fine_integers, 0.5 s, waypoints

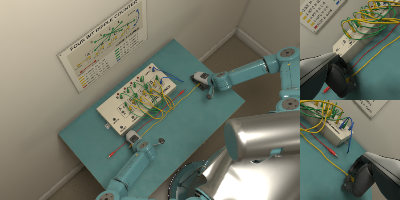R 448 -277 8, 1 0 -100, 100 -1 1, 5, tips 17 33 106, 18 62 108, 6 43 74. L 450 165 9, 1 1 -100, -100 0 -1, 5, tips 18 -33 106, 18 -61 108, 7 -44 74. Base. Camera 151 345 1387, 27 -26 -93, -69 -73 0
44814,-27654,842,22293,21991,142,490,1746,3259,10617,1786,6159,10800,604,4340,7384,45027,16546,924,-22100,22141,-70,471,1757,-3273,10638,1803,-6110,10796,653,-4377,7410,0,0,0

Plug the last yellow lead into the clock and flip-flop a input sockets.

44816,-27666,-573,22264,21989,196,407,1744,3367,10613,1789,6013,10763,569,4383,7402,45018,16546,-508,-22087,22109,-154,399,1758,-3413,10637,1801,-5961,10787,649,-4383,7360,-11,3,0
